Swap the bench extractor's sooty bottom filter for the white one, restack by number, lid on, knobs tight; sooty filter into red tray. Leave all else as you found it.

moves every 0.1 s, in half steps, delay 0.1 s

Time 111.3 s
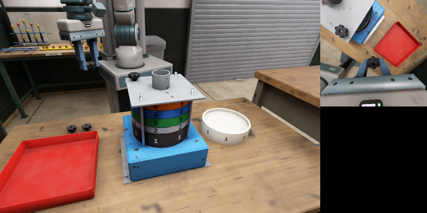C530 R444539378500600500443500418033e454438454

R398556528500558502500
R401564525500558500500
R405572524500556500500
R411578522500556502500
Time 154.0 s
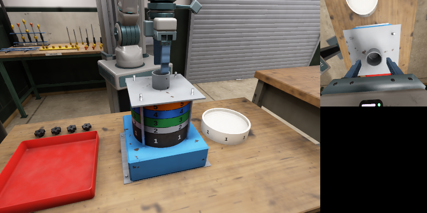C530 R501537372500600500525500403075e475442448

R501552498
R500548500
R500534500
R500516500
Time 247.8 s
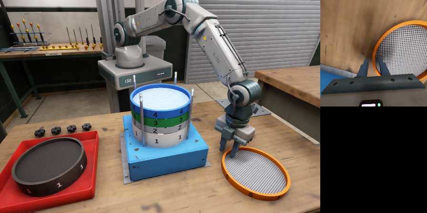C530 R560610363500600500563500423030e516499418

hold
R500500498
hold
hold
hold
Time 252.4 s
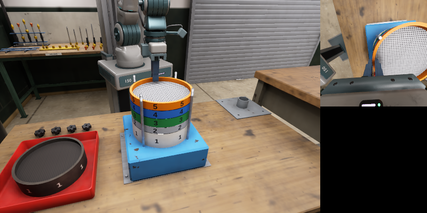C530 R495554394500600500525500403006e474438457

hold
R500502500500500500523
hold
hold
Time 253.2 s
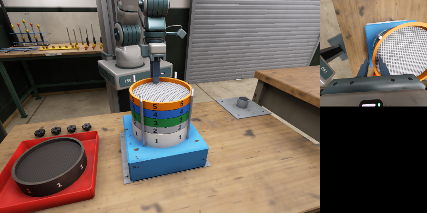C530 R495554394500600500525500403029e474438457

R521444511
R545442522
R575462537
R599484549
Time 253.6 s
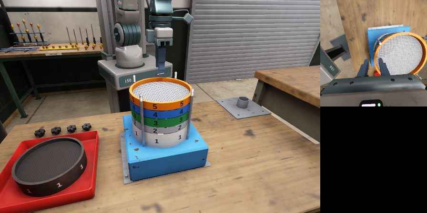C530 R502543398500600499525499403029e472436464

R611504557
R613516556
R613524554
R611530555
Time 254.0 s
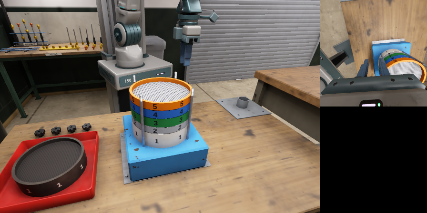C530 R525544410499600500525500403029e477437466

R609534555
R606538554500500498540
R606540552500500498540
R604544552501500498528
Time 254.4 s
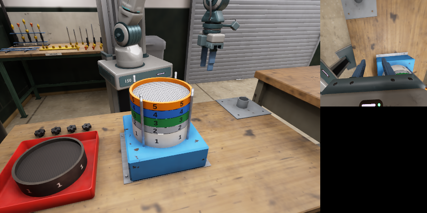C530 R548552421499600500525500403063e490441464

R604548554e577538503
R604550552
R602552553
R599556549
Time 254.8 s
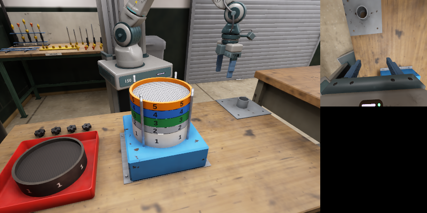C530 R571562433500600500525500403075e506449464

R597560548
R597564548
R592570547
R587574544
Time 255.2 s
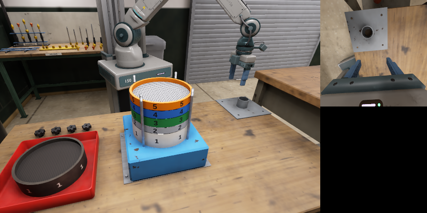C530 R592575444500600501525501403075e523462465

R580582540
R568586534
R543576522
R519556510
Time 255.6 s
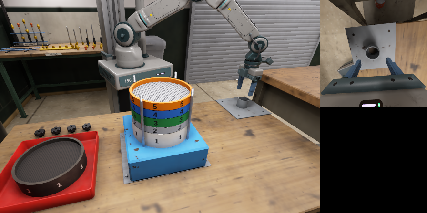C530 R608593452499600501525501403075e537481468

R504528501
hold
hold
R500498498498500500500
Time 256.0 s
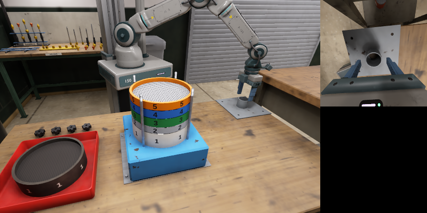C530 R609599453500600501525501403075e541487468

hold
R500500500
hold
hold
R498520500
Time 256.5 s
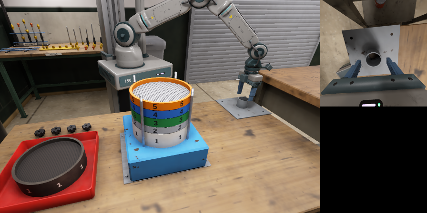C530 R609598453500600500525500403075e541487469

R499542502500498500500
R499552502
R500548500
R500532500
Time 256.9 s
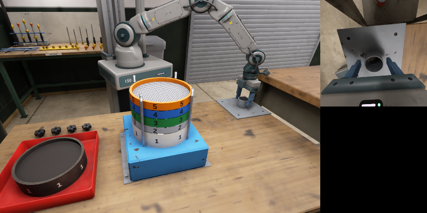C530 R609607453500600500526500403075e543491468

R500516500
R500506500
hold
hold
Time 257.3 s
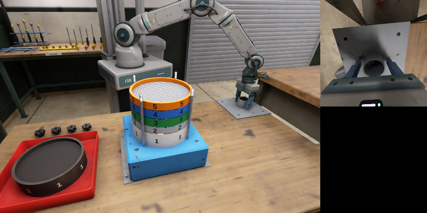C530 R609610453500600500526500403075e544494468

R498498500500500500460
R498498500500500500460
R500500500500500500460
R500500500500500500490
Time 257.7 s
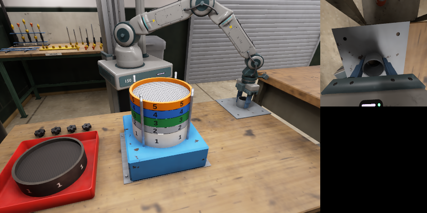C530 R609610453500600500526500403054e544494468

R500500500500500500490
R500500500500500500490
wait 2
R500474500
R500448498
R494412493
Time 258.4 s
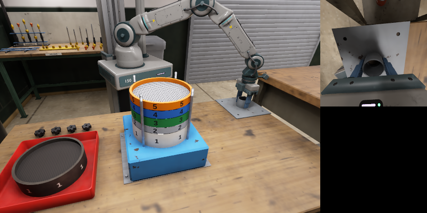C530 R609609453499600500526501403054e544493468

R482390486e464424505
R469386475e455416501
R454394466
R444404456
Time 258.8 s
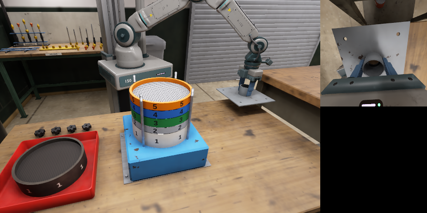C530 R605589450500600500526500403054e536479468

R436410452
R432418449
R427424446
R424430443
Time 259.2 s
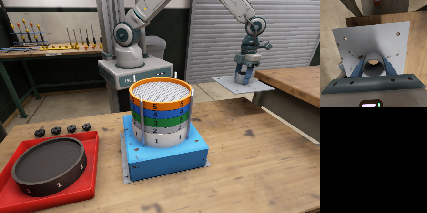C530 R592570440500600500526500403054e523463465

R421432441500502500500
R421436439
R419440440
R417446438
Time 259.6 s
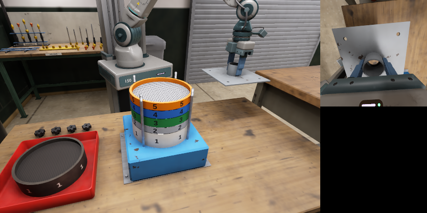C530 R576556428500600500526500403054e509452462

R416448437
R416450437
R414452437
R414456435
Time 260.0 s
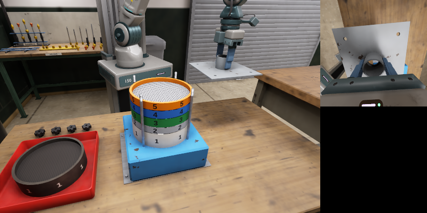C530 R558546414500600500526500403054e496445460

R412460436
R411464434
R411466434e470492495
R411470434
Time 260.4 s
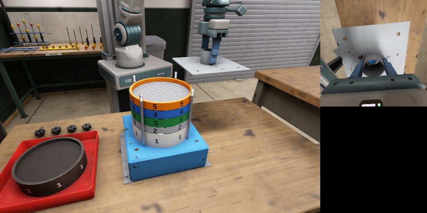C530 R539538400500600500526500403054e486441459

R409474434
R407480433
R408488430
R409502432
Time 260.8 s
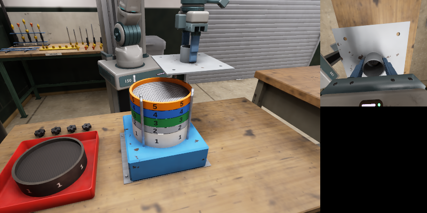C530 R520533386500600500526500403054e480440456

R414516437500500502500
R439530455
R467538475
R488524493
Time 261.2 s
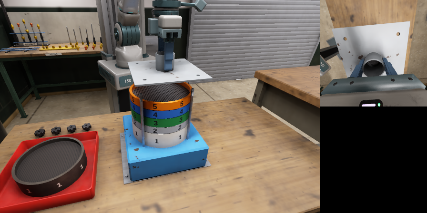C530 R502536372500600500526500403054e477442449

R496506501
hold
hold
hold
